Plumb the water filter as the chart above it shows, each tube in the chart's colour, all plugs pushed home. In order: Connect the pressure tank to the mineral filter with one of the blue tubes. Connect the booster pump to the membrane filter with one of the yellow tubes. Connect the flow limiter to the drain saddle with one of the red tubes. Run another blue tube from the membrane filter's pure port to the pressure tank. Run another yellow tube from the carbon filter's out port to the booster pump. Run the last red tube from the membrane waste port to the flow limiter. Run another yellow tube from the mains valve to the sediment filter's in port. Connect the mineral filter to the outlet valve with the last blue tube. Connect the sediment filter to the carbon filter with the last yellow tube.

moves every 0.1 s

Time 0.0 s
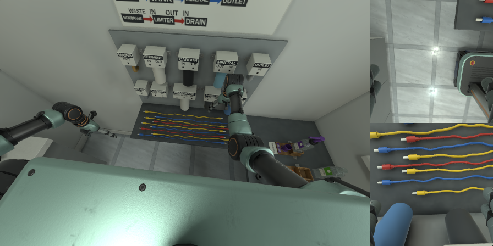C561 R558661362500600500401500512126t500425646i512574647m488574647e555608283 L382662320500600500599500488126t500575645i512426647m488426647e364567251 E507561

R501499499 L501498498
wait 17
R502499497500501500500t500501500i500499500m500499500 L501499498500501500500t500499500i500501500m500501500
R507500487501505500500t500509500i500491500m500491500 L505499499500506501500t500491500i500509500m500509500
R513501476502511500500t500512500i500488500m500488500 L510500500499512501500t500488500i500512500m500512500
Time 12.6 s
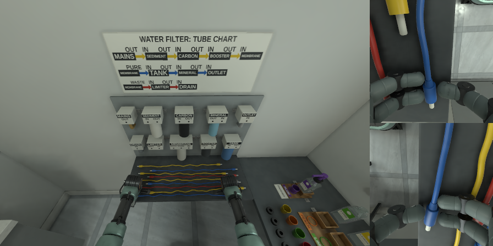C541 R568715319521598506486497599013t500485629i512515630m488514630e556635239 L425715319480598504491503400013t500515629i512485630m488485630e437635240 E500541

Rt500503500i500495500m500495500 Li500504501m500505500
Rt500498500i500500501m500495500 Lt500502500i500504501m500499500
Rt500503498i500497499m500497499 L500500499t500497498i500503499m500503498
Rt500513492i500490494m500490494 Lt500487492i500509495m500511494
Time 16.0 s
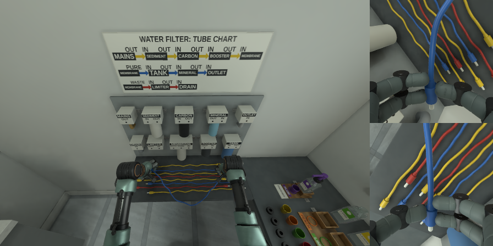C541 R559682338507597524429488569006t500487630i512509630m488511631e554635244 L456665339518586549438548438006t500512629i512490630m488488631e447635233 E500541

R492486513503485501500 L524465516508515492500
R492490512502486501500 L522468514507514493500
R492492510501488501500 L520471512506513493500
R493495507501490501500 L517476510504511494500
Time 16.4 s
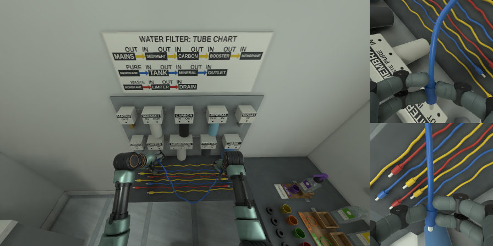C541 R555678343501596527417485554006t500487630i512509630m488511631e554634248 L465651345536578551433560456006t500512629i512490630m488488631e446635240 E500541

R494496505502492501500 L514480508503509495500
R497498503501495501500 L508488504502505497500
hold
R500499498500500500500
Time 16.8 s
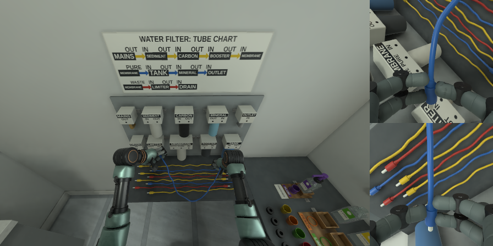C541 R554677345498596528414484548006t500487630i512509630m488511631e555634249 L468647347542576550432563462006t500512629i512490630m488488631e445635244 E500541

R500499498
hold
L500499499 B500498500
B498489501
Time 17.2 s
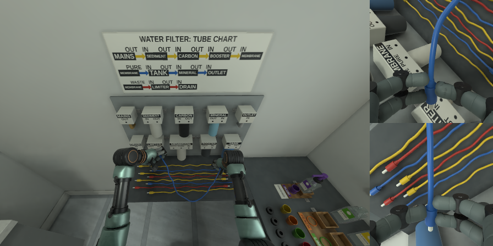C541 R554677345499596529414484549006t500487630i512509630m488511631e555634249 L469648347542576550432563462006t500512629i512490630m488488631e445635244 E500541

B496475501
B494461501
B492451502
B491443502
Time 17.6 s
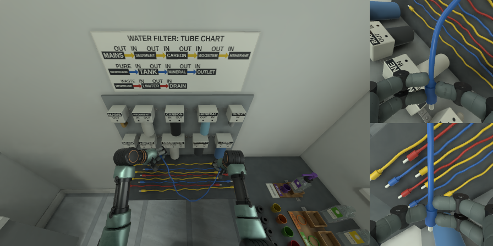C541 R555677344499596528414484549006t500487630i512509630m488511631e553634249 L469647347542576550432563462006t500512629i512490630m488488631e444635245 E500541

B491441502
B491443502
B492450502
B494461502
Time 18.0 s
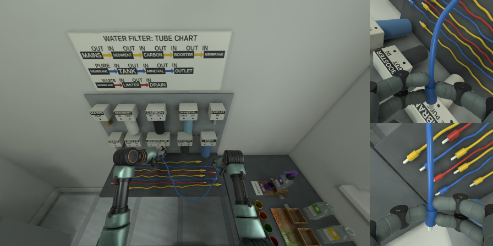C541 R553678345498596529414484549006t500487630i512509630m488511631e551634250 L468647347541576550432563462006t500512629i512490630m488488631e441635245 E500541

L496500499500500499500 B496474501
R495498500500500499500 B498487500
hold
hold
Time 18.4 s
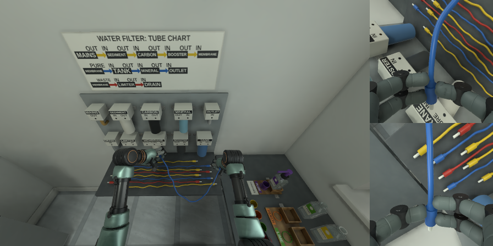C541 R553677345499596529414484549006t500487630i512509630m488511631e553634249 L468648347542576550432563462006t500512629i512490630m488488631e444635244 E500541

hold
hold
hold
hold
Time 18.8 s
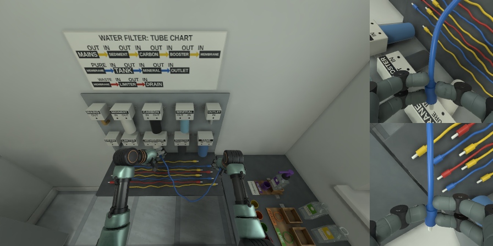C541 R554677345499596529414484549006t500487630i512509630m488511631e554634249 L468648347542576550432563462006t500512629i512490630m488488631e445635244 E500541

hold
hold
hold
hold
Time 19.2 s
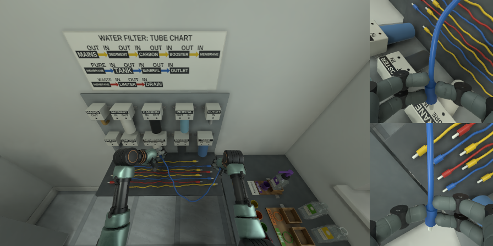C541 R554677345499596529414484549006t500487630i512509630m488511631e555634249 L469648347542575550433563462006t500512629i512490630m488488631e445635244 E500541

hold
hold
hold
hold
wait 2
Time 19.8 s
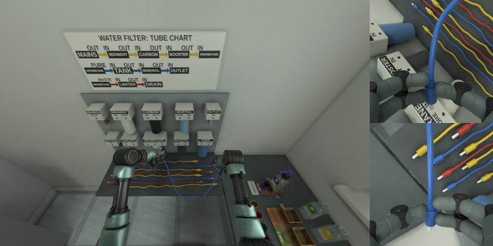C541 R554677345499596529414484549006t500487630i512509630m488511631e554634249 L468648347542575550433563462006t500512629i512490630m488488631e445635244 E500541

hold
hold
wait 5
R499497502500497500500 L505492503501503498500
R498495506500494500500 L511485508502507496500
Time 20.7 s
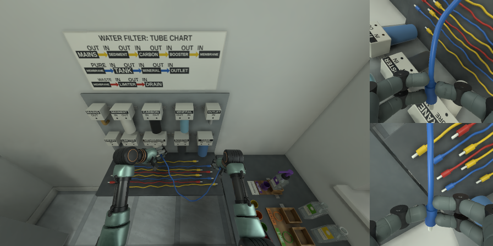C541 R554677346498596529413484546006t500487630i512509630m488511631e555634250 L470645348545574550433565464006t500512629i512490630m488488631e445635245 E500541

R497494509500492501500 L517478512503510495500
R496493510501490501500 L521474514504512493500
R494491510503488502500 L525470512504513492500
R492489510504487502500 L528468510504513492500
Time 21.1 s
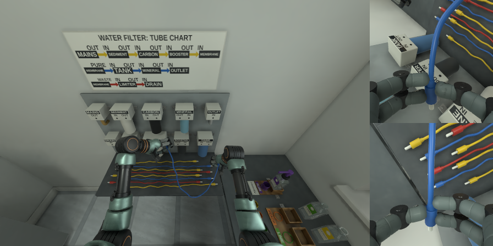C541 R551674350491595530407482531006t500487630i512509630m488511631e556633253 L480634353560566544434573480006t500512629i512490630m488488631e445632255 E500541

R491488509504486503500 L531466508504514491500
R489488508504486503500 L533465506504514490500
R489488508505486503500 L532466505503514490500
R488488510505485504500 L533466506503514490500
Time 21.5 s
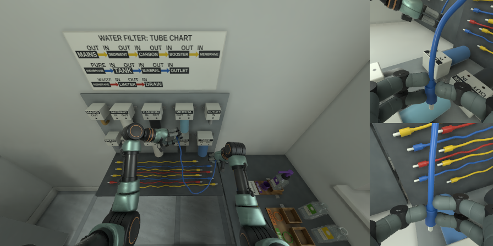C541 R547669354481592533403476510006t500487630i512509630m488511631e557632256 L494620357577555533443582497006t500512629i512490630m488488631e450627266 E500541

R488489513503486503500 L532469509502513491500
R489490518500487501500 L531472514502512491500
R491494522497490498500 L523480519501510493500
R493497524495494496500 L515487521500507495500
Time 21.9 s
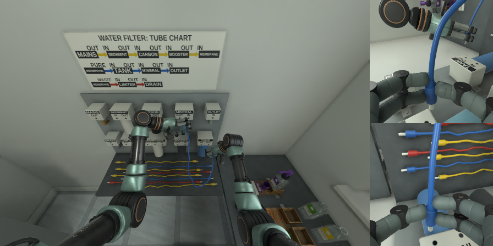C541 R542666363475593528403476493006t500487630i512509630m488511631e557628266 L506609363587545520453588507006t500512629i512490630m488488631e453620278 E500541

R495499521494497495500 L507493519500503497500
R497499515495499496500 L502498514501501498500
R499499507497500497500 L500499506
hold
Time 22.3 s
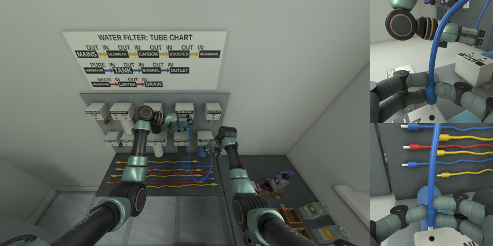C542 R542667368480596521402481493006t500487630i512509630m488511631e555622276 L508609368589543518455589508006t500512629i512490630m488488631e453615284 E500541

hold
hold
hold
hold
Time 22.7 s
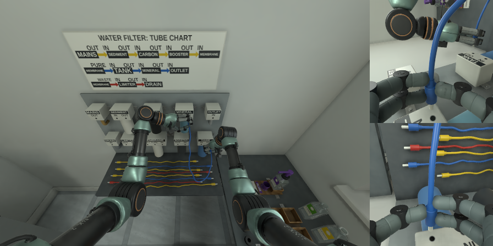C541 R541667368480596522402481493006t500487630i512509630m488511631e555622276 L508609368589543518455589508006t500512629i512490630m488488631e453615284 E500541

R500499499
R500499498 L501499499
L501499498
hold
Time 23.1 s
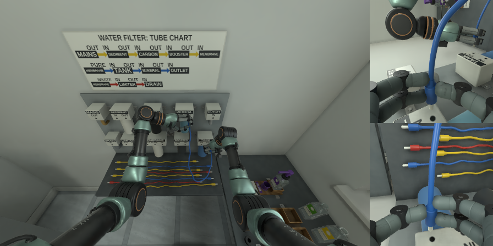C541 R542667368480596522402481493006t500487630i512509630m488511631e555622276 L508609368589543518455589509006t500512629i512490630m488488631e453615284 E500541

R500499499
hold
hold
hold
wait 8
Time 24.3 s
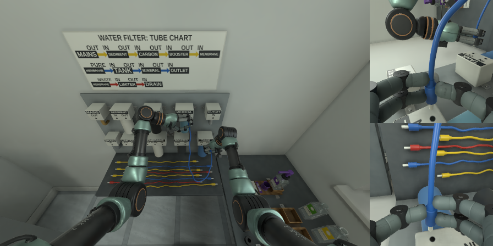C541 R542667368480596522402481493006t500487630i512509630m488511631e555622276 L508609368589543518455589508006t500512629i512490630m488488631e453615284 E500541

R499497506 L497498505499501500500
R498496512499499500500 L495497511498502501500
R497497512 L496498512
R498499508 L499500508500501500500
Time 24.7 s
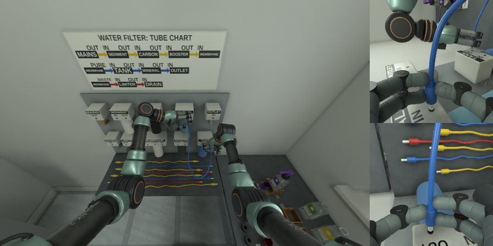C542 R541666372480596520402481493006t500487630i512509630m488511631e555618280 L507608373589544516455589508006t500512629i512490630m488488631e451611288 E500541

R499500505 L502500504
R500500503 L503499502
R500500502 L502499502
R500499503 L500499503
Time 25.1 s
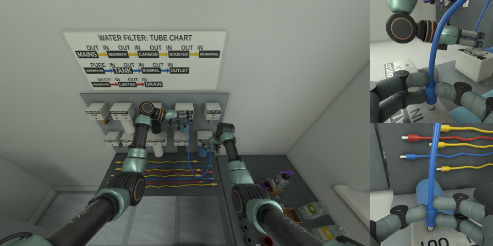C541 R541667375480596521402481492006t500487630i512509630m488511631e555617283 L508609375589544516455589508006t500512629i512490630m488488631e451610290 E500541

R500499505 L499499506
R500499507 L500499507t500482487i500514492m500517490
hold
L500499505t500480485i500516490m500519489
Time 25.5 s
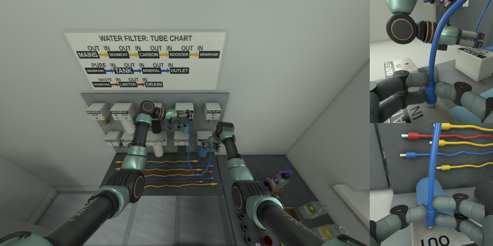C541 R541667377480596520402481493006t500487630i512509630m488511631e555615286 L508609377589544515455589508006t500512629i512490630m488488631e451608293 E500541

Lt500478483i500517489m500521487
hold
Li500517489
hold
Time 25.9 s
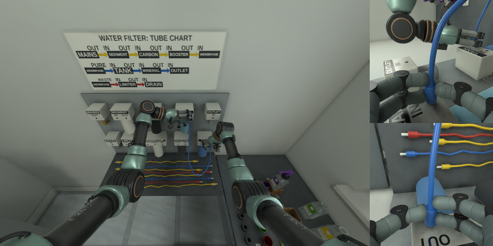C541 R541667377480596520402481493006t500487630i512509630m488511631e555615286 L508609377589544516455589508006t500512629i512490630m488488631e451608292 E500541

hold
hold
hold
hold
R500498504 L499499504
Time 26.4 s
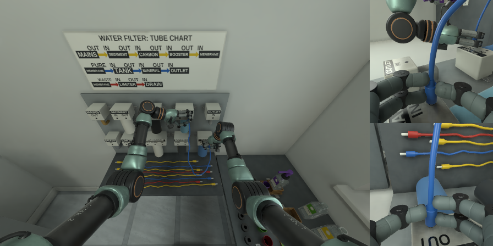C541 R541667377480596520402481493006t500487630i512509630m488511631e555615286 L508609377589544516455589508006t500512629i512490630m488488631e451608292 E500541

R500498507 L499499507
R500498512 L499499512
R500498516 L499499516
R500498518 L499499519
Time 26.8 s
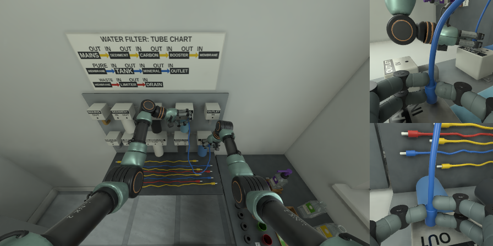C541 R541667381480596520402481493006t500487630i512509630m488511631e555612292 L507609381589544515455589508006t500512629i512490630m488488631e450606298 E500541

R500498520 L499499521
R500499518t500523482i500482489m500479487
L499499517
hold
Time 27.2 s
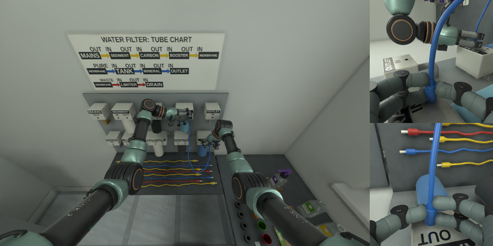C541 R541667383480596519402481493006t500487630i512509630m488511631e555610295 L508609383589544515455589508006t500512630i512490630m488489631e450604300 E500541

hold
R500499510 L500499510
R500499504 L500499505
R500499501 L500499501
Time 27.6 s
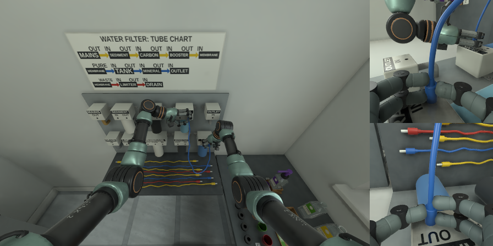C541 R541667380480596520402481493006t500487630i512509630m488511631e555612290 L508609380589544516455589508006t500512630i512490630m488489631e451605296 E500541

R500499499 L499499500
Rt500517488i500488493m500486491 L499499500t500484488i500512493m500515491
Rt500504495i500500498m500498496 Lt500497496i500500498m500503496
Rt500494499i500509500m500507499 Lt500507500i500492500m500494499
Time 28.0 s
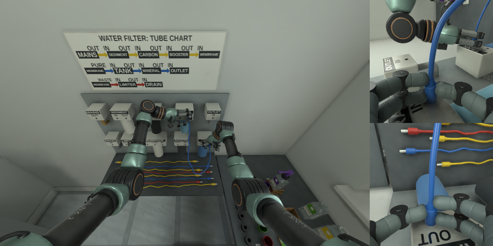C541 R541667379480596521402481493008t500486629i512511630m488512630e555614287 L507609379589544516455589508008t500513629i512489630m488488630e451607294 E500541

Rt500493500i500510501m500508500 Lt500508501i500491501m500492500
Rt500492501i500510501m500508500 Lt500508501i500491501m500492500
Rt500496501i500504501m500504501 Lt500504500i500496500m500496500
Rt500499500 Lt500501500i500499500
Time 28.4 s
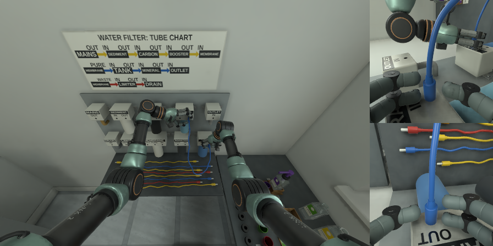C542 R541667378480596521402481492024t500479630i512520631m488519631e555614286 L507609378589544516455589508024t500521629i512480630m488481630e451607292 E500541

R500498495t500501500i500499500 L500497495t500499500i500501500
R501495490500500501500m500499500 L497497490
R502491483501500502500 L492495483
R503486473503500504500 L487493473m500501500
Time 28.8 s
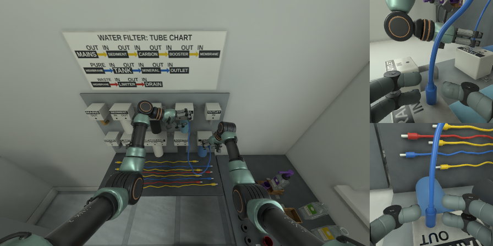C542 R541664373478595522403479492022t500480629i512519631m488519631e556617282 L505607373589544516455589508022t500520630i512481630m488481630e450609290 E500541

R505484464505501506500 L484493465500499500500
R510489457506504506500 L480501458500496503500
R515496454506509506500 L476511456500492506500
R519503457503513503500 L474519460500488508500
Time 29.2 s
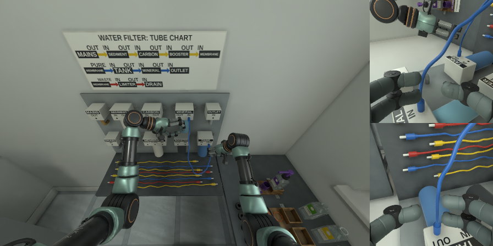C541 R546661356473591532404471499022t500480629i512519631m488519631e561629264 L496610357584549524449586504022t500520630i512481630m488481630e447621278 E500541

R520508462500515501500 L472525465499485510500
R520511468499516499500 L473527469498485510500
R521512470498516499500 L473528472498485510500
R521512471498516499500 L474527473497485510500
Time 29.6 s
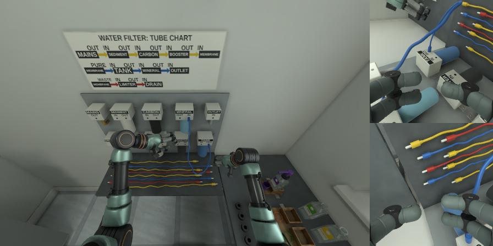C541 R555666343481592536406472522022t500480629i512519631m488519631e567634247 L484622345568561540438577489022t500520630i512481630m488481630e445631258 E500541

R521512471498516498500 L474527472497485510500
R521513472498516498500 L475526473497485510500
R521514473498517499500 L473527473496485510500
R520514475498516499500 L474526475495485509500
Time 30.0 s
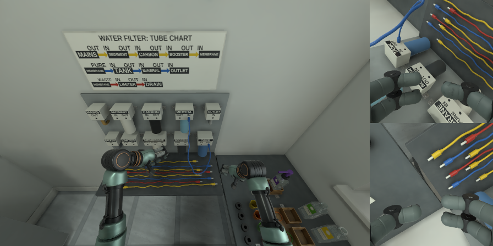C541 R564672332492593536414475545022t500480629i512519631m488519631e572635234 L472634334549572550432567470022t500520630i512481630m488481630e445635241 E500541

R520514477498515499500 L474527476495485509500
R519514479498514499500 L476524478495486508500
R517513481498513499500 L478522480495487507500
R514510485499511499500 L482518483496489506500
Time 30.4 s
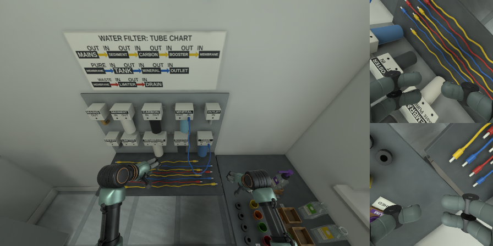C541 R572678323500594534425478562022t500480629i512519631m488519631e577633225 L461645326530580552433557452022t500520630i512481630m488481630e447635226 E500541

R510507489499508499500 L486513487497492505500
R505504493499504499500 L492507493498496502500
L497502498499498501500
L499500500
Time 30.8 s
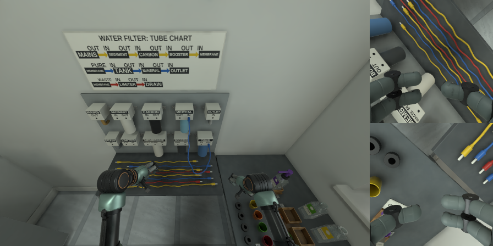C541 R575680321503594534428479566022t500480629i512519631m488519631e579633223 L459647324524582552434553447022t500520630i512481630m488481630e449635222 E500541

R500499499
B500501500
B503509500
L499499498 B509523500
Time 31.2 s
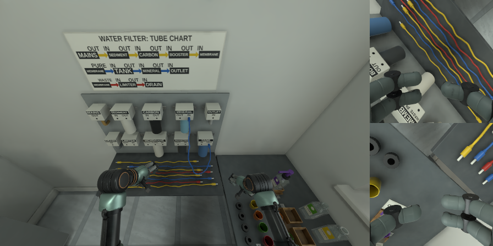C541 R574680321503594534428478566022t500480629i512519631m488519631e578633223 L458647324524582552434553447022t500520630i512481630m488481630e449635222 E500541

R497499500500500500500 B515538500
B518546500
R492498503 B518546500
B515538500
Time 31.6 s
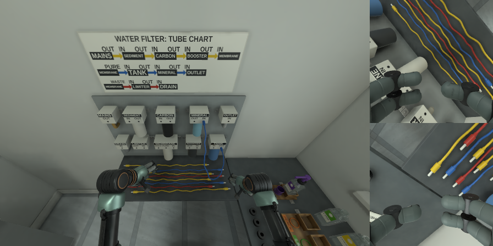C542 R575679321503594533428479566022t500480629i512519631m488519631e583633221 L459648323525582552434553447022t500520630i512481630m488481630e453635220 E500541

B510524500
hold
hold
hold
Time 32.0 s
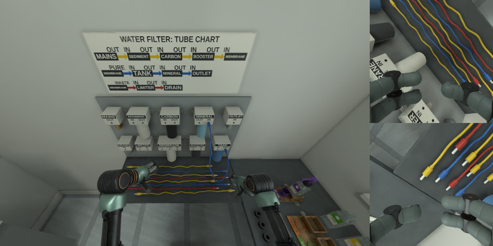C541 R575680321503594534428478566022t500480629i512519631m488519631e579633222 L459647323524582552434553447022t500520630i512481630m488481630e450634221 E500541

hold
hold
hold
hold
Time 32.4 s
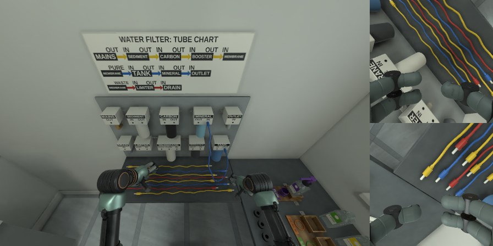C541 R575680321503594533428479566022t500480629i512519631m488519631e580633222 L459648323524582552434553447022t500520630i512481630m488481630e450635221 E500541

hold
hold
hold
R503503497500504500500 L494508497498496502500
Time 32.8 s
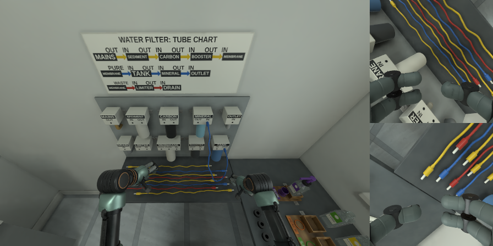C541 R575680321503594534429478567022t500480629i512519631m488519631e578633223 L458648323524582552434553446022t500520630i512481630m488481630e449635222 E500541

R505508495499508499500 L486518496496493503500
R509513492498511499500 L480528495495489505500
R511515491497514499500 L477533494494487506500
R514518490497516499500 L476536493492485506500
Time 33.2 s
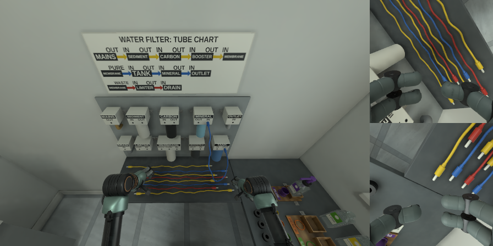C541 R580686318510595529442482579022t500480629i512519631m488519631e579633222 L450661321509588547441543432022t500520630i512481630m488481630e449634219 E500541

R515519491497517499500 L475538494491484506500
R516519492496517499500 L475539496491484505500
R515519494495517499500 L476538499492485505500
R516521496495518499500 L476539501491485504500
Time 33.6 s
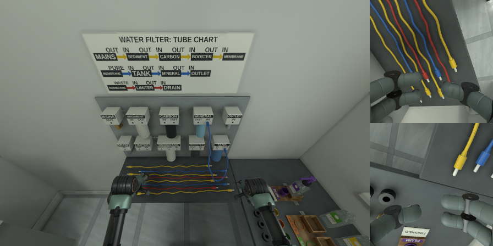C541 R586695315517597519464488592022t500480629i512519631m488519631e579633224 L439678320493593535456529415022t500520630i512481630m488481630e445635220 E500541

R515520499495517499500 L477538502490485504500
R513519504495515499500 L476537502490484503500
R509518510496513500500 L475536501490484503500
R501515520497509500500 L475531500491485502500
